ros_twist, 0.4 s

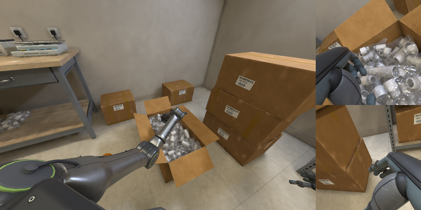R 626 -567 432, 51 59 -63, 67 -73 -15, 114, tips 18 -13 147, 25 124 148, 5 125 149, -15 125 145, -33 123 122. L 795 200 383, 2 4 -100, -62 -78 -4, 28, tips 20 -24 128, 19 -88 130, 7 -52 88, -12 -48 78, -26 -47 71. Camera 136 30 1062, 76 31 -57, 37 -93 0

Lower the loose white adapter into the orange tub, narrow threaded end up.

right_twist: {linear: {x: 0.000, y: 0.000, z: 0.000}, angular: {x: 0.00, y: 0.00, z: 0.00}}
right_gripper: {position: 0.114}
right_thumb: {thumb_x: 0.000, thumb_y: 0.000, thumb_z: 0.000}
right_index: {index_x: 0.000, index_y: 0.000, index_z: 0.000}
right_middle: {middle_x: 0.000, middle_y: 0.000, middle_z: 0.000}
right_ring: {ring_x: 0.000, ring_y: 0.000, ring_z: 0.000}
right_little: {little_x: 0.000, little_y: 0.000, little_z: 0.000}
left_twist: {linear: {x: -0.001, y: -0.001, z: -0.035}, angular: {x: 0.00, y: 0.00, z: 0.00}}
left_gripper: {position: 0.028}
left_thumb: {thumb_x: 0.000, thumb_y: 0.000, thumb_z: 0.000}
left_index: {index_x: 0.000, index_y: 0.000, index_z: 0.000}
left_middle: {middle_x: 0.000, middle_y: 0.000, middle_z: 0.000}
left_ring: {ring_x: 0.000, ring_y: 0.000, ring_z: 0.000}
left_little: {little_x: 0.000, little_y: 0.000, little_z: 0.000}
